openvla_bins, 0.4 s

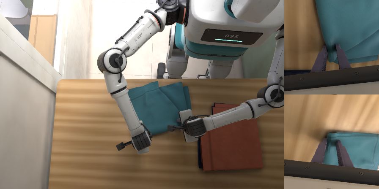R -15 183 1165, -5 6 100, -22 -97 5, 30. L 181 140 1177, -8 7 99, -23 -97 5, 27. Base. Camera 1193, 0 -25 -97

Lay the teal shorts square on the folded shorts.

127 122 127 118 130 127 36 127 123 127 119 130 127 35 128 128 128
